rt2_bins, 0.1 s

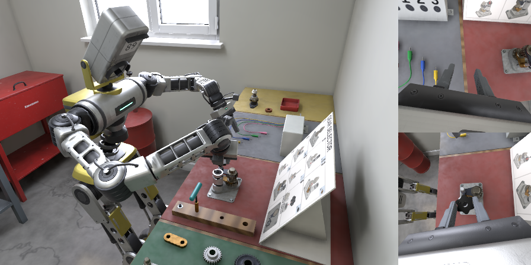R 499 -30 153, -14 55 -82, 97 23 -1, 37. L 458 243 105, 53 -12 -84, -21 -98 0, 46. Camera 744 -725 680, -36 79 -50, 91 40 -3

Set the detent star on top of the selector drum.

0 132 121 125 126 127 147 192 128 128 128 128 128 128 148
